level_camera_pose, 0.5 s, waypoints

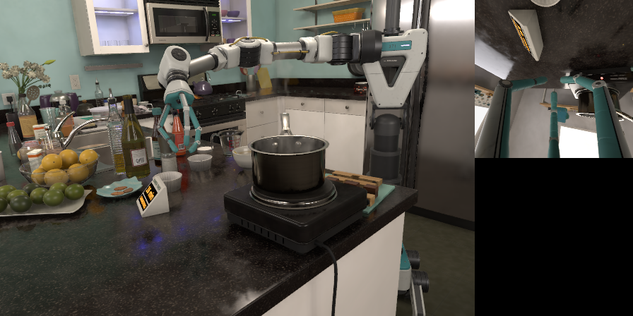R -150 212 865, 12 73 -67, 98 -20 -4, 33, tips 0 -23 199, 20 11 199, -20 12 199. Base. Camera 371, -2 28 96, 100 5 0
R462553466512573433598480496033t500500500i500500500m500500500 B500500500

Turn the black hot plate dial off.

R489576458543546423580441509034t500499500i501500500m499500500
